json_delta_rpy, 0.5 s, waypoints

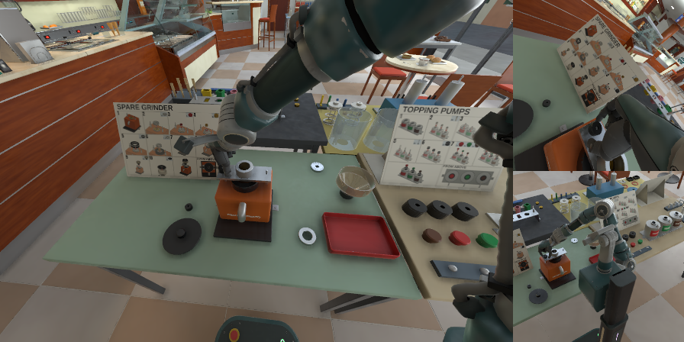R 479 143 200, -1 0 -100, 80 60 -1, 21, tips 15 22 124, 15 72 126, 6 43 74, -10 41 66, -21 39 60. Base. Head 6 46. Camera 132 8 556, 69 7 -72, 10 -99 0

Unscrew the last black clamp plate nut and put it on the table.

{"arm": {"position": {"x": 1.8, "y": -0.7, "z": -0.2}, "rotation": {"roll": 0.1, "pitch": -0.7, "yaw": -56.2}, "grip": 0.21, "thumb": {"thumb_x": 0.0, "thumb_y": 0.1, "thumb_z": 0.0}, "index": {"index_x": -0.1, "index_y": -0.3, "index_z": 0.0}, "middle": {"middle_x": 0.0, "middle_y": 0.1, "middle_z": 0.2}, "ring": {"ring_x": 0.0, "ring_y": 0.1, "ring_z": -0.7}, "little": {"little_x": 0.2, "little_y": -0.1, "little_z": 0.1}}}
